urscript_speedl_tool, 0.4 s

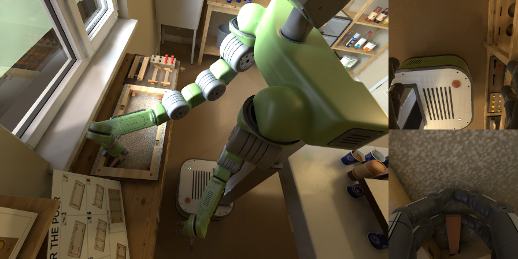R -256 834 384, 5 99 9, 91 -1 -41, 0, tips 18 -7 146, 18 7 146, -18 17 146, -18 -17 146. L 132 1064 81, 0 100 0, -99 0 16, 126, tips 18 74 147, 18 -74 147, -18 -74 147, -18 74 147. Base. Camera 1636, 12 82 56, 99 -14 0

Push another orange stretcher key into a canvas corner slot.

speedl(in_tool([-0.005, 0.001, -0.001, 0.00, 0.00, 0.00]), a=5) # right
rq_move(255) # right
set_thumb([0.000, 0.000, 0.000]) # right
set_index([0.000, 0.000, 0.000]) # right
set_middle([0.000, 0.000, 0.000]) # right
set_ring([0.000, 0.000, 0.000]) # right
speedl(in_tool([0.000, 0.000, 0.000, 0.00, 0.00, 0.00]), a=5) # left
rq_move(0) # left
set_thumb([0.000, 0.000, 0.000]) # left
set_index([0.000, 0.000, 0.000]) # left
set_middle([0.000, 0.000, 0.000]) # left
set_ring([0.000, 0.000, 0.000]) # left
set_base([0.000, 0.000, 0.000])
